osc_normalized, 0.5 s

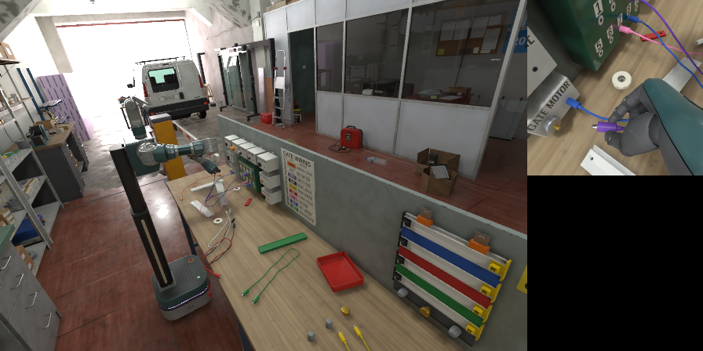R 490 29 996, 54 33 -77, 23 -94 -25, 2, tips 12 35 124, 16 58 126, 7 45 62, -10 42 56, -22 42 51. Base. Camera 2 -1700 1763, 40 81 -44, 86 -49 -11

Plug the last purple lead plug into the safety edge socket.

[0.092, -0.047, 0.353, 0.212, 0.059, -0.313, 1.00, 0.006, 0.007, -0.003, 0.002, -0.004, -0.003, 0.000, 0.000, 0.000, -0.005, 0.006, -0.006, 0.000, 0.000, 0.000, 0.000, 0.000, 0.000]
